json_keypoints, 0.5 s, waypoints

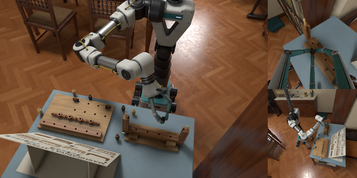R 615 29 921, 35 45 -82, 43 -86 -29, 16, tips 0 -14 199, 12 7 199, -12 7 199. Base. Camera 1143 -52 1758, -63 -8 -77, -18 98 5
{"arm": {"points": [573.4, -25.8, 1019.7, 607.7, 44.1, 926.7, 623.1, 13.4, 916.2], "thumb": [0.0, -14.2, 198.6], "index": [12.2, 7.4, 199.4], "middle": [-12.5, 7.4, 199.4]}, "base": [0.0, 0.0, 0.000]}

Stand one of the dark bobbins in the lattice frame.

{"arm": {"points": [617.8, 25.6, 994.9, 651.1, 86.6, 896.6, 660.6, 68.4, 890.8], "thumb": [0.0, -4.2, 195.3], "index": [-1.6, -1.0, 193.7], "middle": [1.7, -0.9, 193.6]}, "base": [0.0, 0.2, 0.000]}
